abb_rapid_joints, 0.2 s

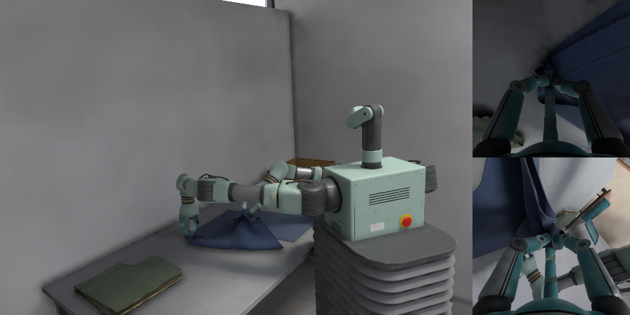R joints 78 -14 -75 75 -97 64 116, 362 351 928, -31 75 -58, -44 43 79, 1, tips 0 -8 146, 5 7 145, -9 4 145. L joints 96 59 -110 54 -110 97 -89, 523 588 807, -2 4 -100, 60 -80 -4, 3, tips 0 7 146, 8 -6 146, -8 -7 146. Torso joints 252. Base. Camera -935 691 1492, 95 -22 -24, -25 -96 -8
T_ROB_R: MoveAbsJ [77.9,-14.1,-75.5,75.0,-97.2,64.2,116.0], vmax, fine, tool0;
T_ROB_R: g_MoveTo 1.4;
T_ROB_R: Set_thumb [0.0,-7.7,145.8];
T_ROB_R: Set_index [5.2,6.5,145.4];
T_ROB_R: Set_middle [-9.4,3.6,144.6];
T_ROB_L: MoveAbsJ [96.3,58.9,-110.2,54.0,-110.4,96.6,-88.6], vmax, fine, tool0;
T_ROB_L: g_MoveTo 2.5;
T_ROB_L: Set_thumb [0.0,6.6,146.4];
T_ROB_L: Set_index [8.3,-6.4,145.7];
T_ROB_L: Set_middle [-7.6,-7.5,146.0];
Set_torso [251.9];
Set_base [0.0,0.0,0.0];

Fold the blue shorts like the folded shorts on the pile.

T_ROB_R: MoveAbsJ [79.0,-13.2,-74.6,78.2,-97.1,64.6,118.7], vmax, fine, tool0;
T_ROB_R: g_MoveTo 42.0;
T_ROB_R: Set_thumb [0.0,23.5,121.8];
T_ROB_R: Set_index [-28.8,-16.9,108.5];
T_ROB_R: Set_middle [26.7,-14.9,109.5];
T_ROB_L: MoveAbsJ [99.5,57.3,-112.6,55.6,-113.9,99.9,-86.9], vmax, fine, tool0;
T_ROB_L: g_MoveTo 45.3;
T_ROB_L: Set_thumb [0.0,-26.4,120.4];
T_ROB_L: Set_index [-27.3,16.1,108.4];
T_ROB_L: Set_middle [29.3,16.9,107.7];
Set_base [-0.1,-0.3,0.0];
